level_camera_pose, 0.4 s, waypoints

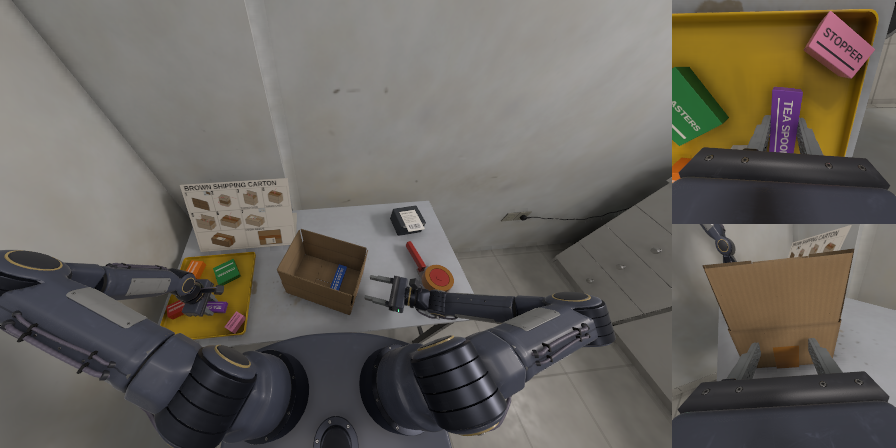R 126 778 312, -92 21 32, 33 0 95, 69. L -455 835 262, 0 100 0, -1 0 -100, 35. Base. Camera 867, 0 79 61, 100 0 0
R531694328408521532533500595069 L386709315500600500499500400035 B500500500

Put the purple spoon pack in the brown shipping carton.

R532694328408521532533500595069 L409677325498600503535503406031
